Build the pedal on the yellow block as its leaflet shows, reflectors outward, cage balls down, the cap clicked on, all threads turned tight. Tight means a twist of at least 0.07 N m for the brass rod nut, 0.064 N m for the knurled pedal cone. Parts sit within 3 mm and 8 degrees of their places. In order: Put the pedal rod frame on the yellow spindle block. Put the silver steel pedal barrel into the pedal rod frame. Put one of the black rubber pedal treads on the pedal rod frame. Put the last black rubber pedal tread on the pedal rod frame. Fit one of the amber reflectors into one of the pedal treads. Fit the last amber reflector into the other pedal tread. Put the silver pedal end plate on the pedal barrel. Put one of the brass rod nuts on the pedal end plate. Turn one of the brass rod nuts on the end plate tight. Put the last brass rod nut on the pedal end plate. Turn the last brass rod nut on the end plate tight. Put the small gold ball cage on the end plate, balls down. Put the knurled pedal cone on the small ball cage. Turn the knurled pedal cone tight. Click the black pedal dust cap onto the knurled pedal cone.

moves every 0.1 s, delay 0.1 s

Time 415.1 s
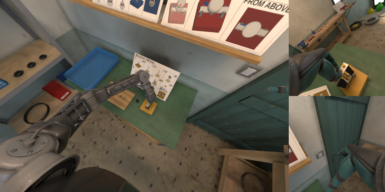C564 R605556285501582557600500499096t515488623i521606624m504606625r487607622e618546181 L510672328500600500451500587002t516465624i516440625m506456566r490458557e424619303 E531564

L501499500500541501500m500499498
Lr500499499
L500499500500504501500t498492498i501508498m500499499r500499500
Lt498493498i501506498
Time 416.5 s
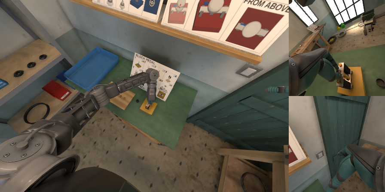C564 R605556285500582557600500499096t515488623i521606624m504606625r487607622e618546181 L511672328500600500495500600003t515466624i516439625m507457567r490458560e439614308 E531564

L500500499500456500500t500503500i500497500m500500499r500500499
L498501500500446500500
L498501500500443500500i500499500
L499500500500443499500t500501500m500500502r500500502
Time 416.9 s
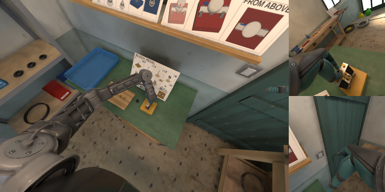C564 R605556285500582557600500499096t515488623i521606624m504606625r487607622e618546181 L511672328499600500435500576008t515469624i516437625m507457566r490458559e420620301 E531564

L499500500501443499500t500501500i499500500m500499503r500501504
L500500500500445499500m500499504r500501505e469516470
L500500500500448499500t500501500i500499500m499499504r500501504e482522465
L500501500500449500500i500499500m499500502
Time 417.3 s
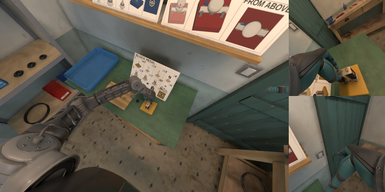C564 R605556285500582557600500499096t515488623i521606624m504606625r487607622e618546181 L510672328499600499400499504009t515470624i515437625m507456570r490459564e407627289 E531564

L500500500501448500500m500500502r500500502e503524463
L500499501501461499500m500500502r500500501
L500500500501482499500
Lm500500502
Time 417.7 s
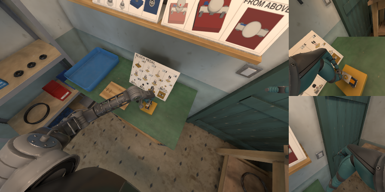C564 R605556285501582557600500499096t515488623i521606624m504606625r487607622e618546182 L510672328501600499417500444010t515470624i515436625m506456573r490460566e408635278 E531564

L500500501
Lt500499500
Lt500498500i500501500
Lt501494499i501506499m500500499r500500499
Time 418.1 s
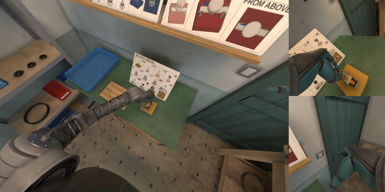C564 R605556285501582557600500499096t515488623i521606624m504606625r487607622e618546181 L510672328500600500418500443009t515470624i515436625m506456574r490460566e408635278 E531564

L500500500500501501500t500499500i500501500m500501500r500501500
Lt500495499i500504499m500500499r500500499
L500500500500514500500t501492498i501506498m500500497r500500497
L500501499500535500500t501490497i501508497m500500497
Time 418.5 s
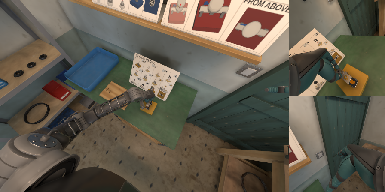C564 R605556285501582557600500499096t515488623i521606624m504606625r487607622e618546181 L510672328499600499416499446005t515467624i516440625m506456573r490460565e408633280 E531564

L499500501500548500500t501490497i501508498m500500497r500500497
L500500501499551500500m500500497r500500497e507480532
L500500501499552499500t499492498m500500497
L501500501499555499500m500500497r500499497
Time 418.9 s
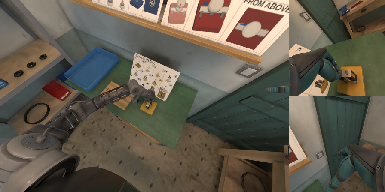C564 R605556285501582557600500499096t515488623i521606624m504606625r487607622e618546181 L510672328499600500401499513002t516465624i516440625m507456569r490460561e410625294 E531564

L500500501500557500500m500500497r500499497
L501499500500557500500
L501499500499557500500m500500497r500499498
L501499500499557501500
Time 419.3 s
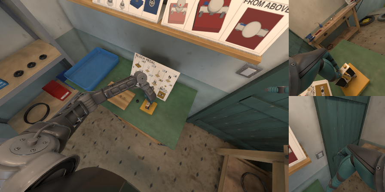C564 R605556285501582557600500499096t515488623i521606624m504606625r487607622e618546181 L510672328500600500444500583003t516466624i516440625m507456566r490459558e428619304 E531564

L501499500500548501500t499490497i502510497m500499498r500499499
L501499500500527501500
hold
Lt498493498i501507498m500500499r500499499
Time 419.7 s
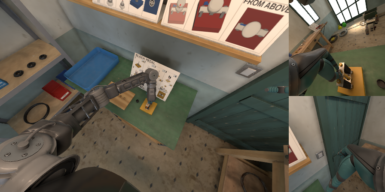C564 R605556285501582557600500499096t515488623i521606624m504606625r487607622e618546181 L510672328500600500496500600003t516465624i516440625m507455563r490458556e439614307 E531564

L501500500500500500500
Lt499496499i500504499
Lt500499500i500501500m500500501r500501501
L500500499500491500500t500502500i500499500
L500500499500469500500t500502500i500498500
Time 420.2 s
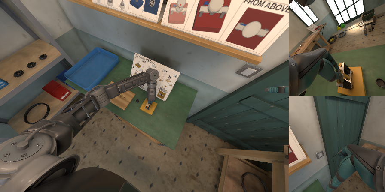C564 R605556285501582557600500499096t515488623i521606624m504606625r487607622e618546181 L511672328500600500494500600004t516467624i516439625m507455563r490457556e438615307 E531564

L500501500500451500500
L499501500500445500500i500499500
L499500500500444500500
L499500500500443499500
